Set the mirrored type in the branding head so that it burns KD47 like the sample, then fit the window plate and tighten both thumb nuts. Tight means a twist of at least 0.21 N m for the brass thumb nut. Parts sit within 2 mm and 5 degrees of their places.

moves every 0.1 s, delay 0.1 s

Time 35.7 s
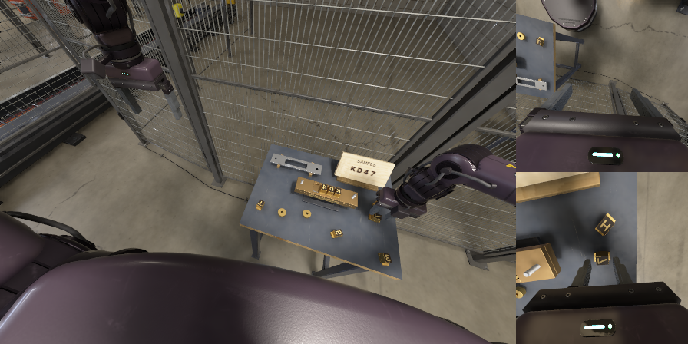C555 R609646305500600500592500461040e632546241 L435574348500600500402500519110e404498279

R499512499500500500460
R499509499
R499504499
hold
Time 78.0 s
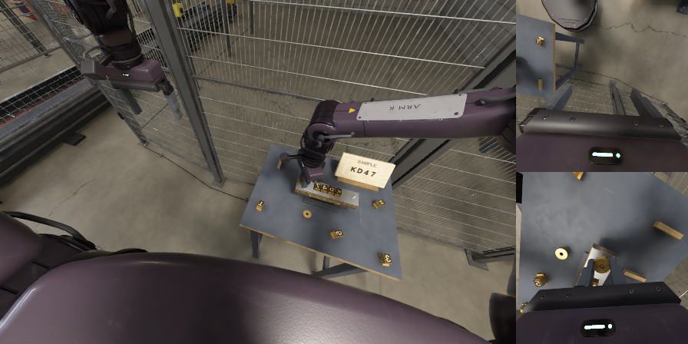C555 R544637333500600500493500600027e592530289 L435574347500600500402500519110e404499278

R501499499500559500500
R501500499500558501500
R501500499500559501500e504513500
R501500499500559500500
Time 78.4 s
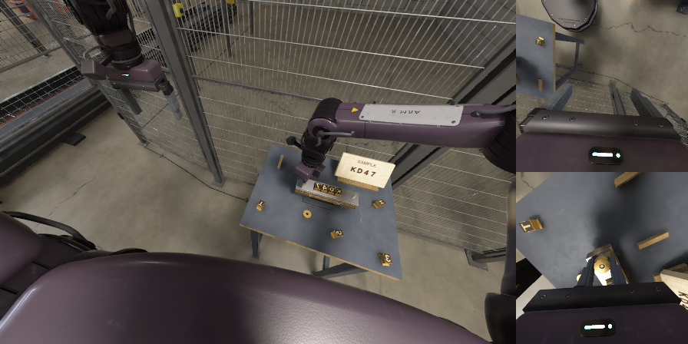C555 R544637333500600500573500568027e596538289 L435574348500600500402500519110e404499278

R501500499500559500500e500506501
R501500499500559500500
R501500499500558500500e498500501
R501500499500558500500
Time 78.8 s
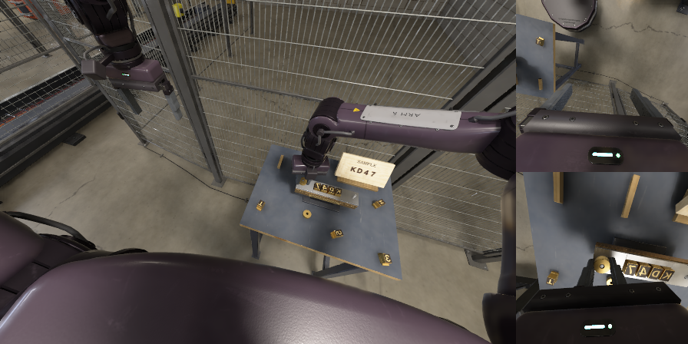C555 R544637333500600500599500485027e597541289 L435574348500600500402500519110e405499279

R501500499500559500500e498500501
R501500499500559500500e498498501
R501500499500558500500e498498501
R502500499500558500500e499502501
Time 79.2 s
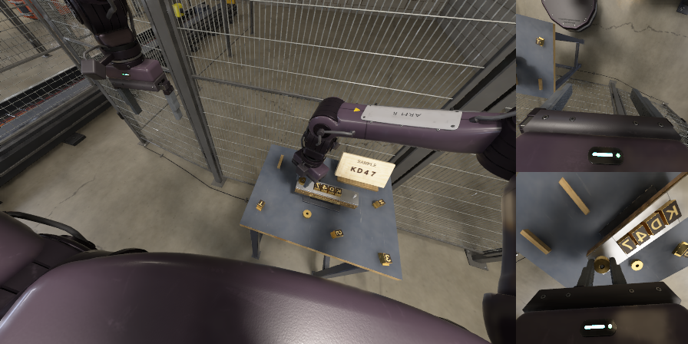C555 R544637333500600500550500413027e597540289 L435574348500600500402500519110e405499279

R502500499500559500500e498499501
R502500499500559500500
R502500499500559500500e496499502
R502500498500559500500
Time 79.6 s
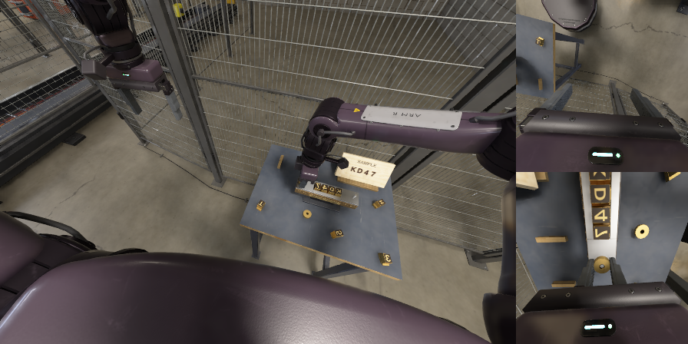C555 R544637333500600500464500407027e598541289 L435574348500600500402500519110e405499279

R501500498500558500500e496498502
R501500498500558500512
R501500498500559500500e500509501
R501500498500555500500
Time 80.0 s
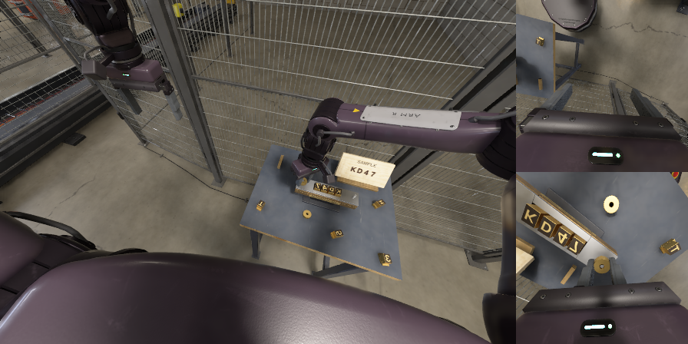C555 R544637333500600500405500469027e597541288 L435574348500600500402500519110e405499278

R501500498500534500500
R501499499
hold
hold
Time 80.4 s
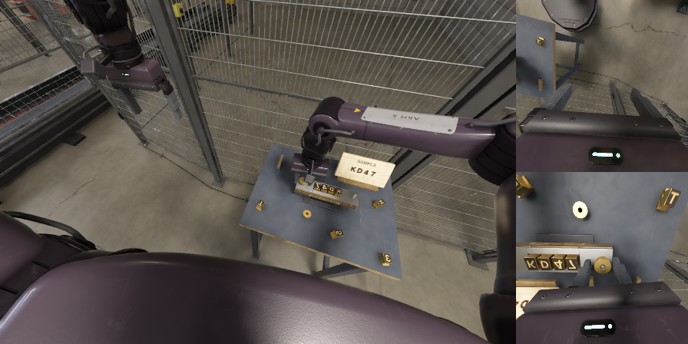C555 R544637333500600500402500522039e598544288 L435574348500600500402500519110e404498278

hold
R500499499500500500500
hold
hold
R501500498
